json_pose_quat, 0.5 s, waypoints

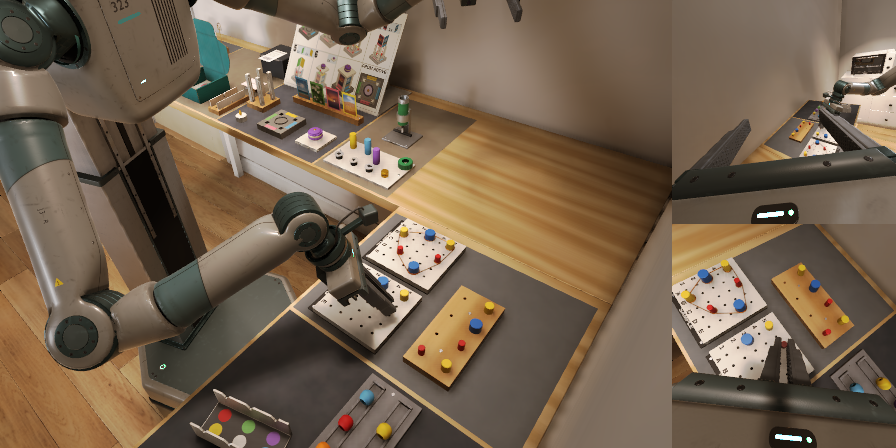R 636 -170 51, 44 24 -86, 47 -88 0, 11. L 677 288 404, 33 -92 -19, -94 -33 -4, 128. Camera 787 -663 719, -32 67 -67, 92 38 -7
{"right": {"position": [0.636, -0.170, 0.051], "rotation": [0.064, -0.936, -0.236, -0.253], "gripper": 0.011}, "left": {"position": [0.677, 0.288, 0.404], "rotation": [0.356, 0.621, -0.458, 0.527], "gripper": 0.128}}

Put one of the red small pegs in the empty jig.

{"right": {"position": [0.636, -0.169, 0.040], "gripper": 0.000}, "left": {"position": [0.677, 0.289, 0.404], "rotation": [0.355, 0.621, -0.459, 0.527]}}
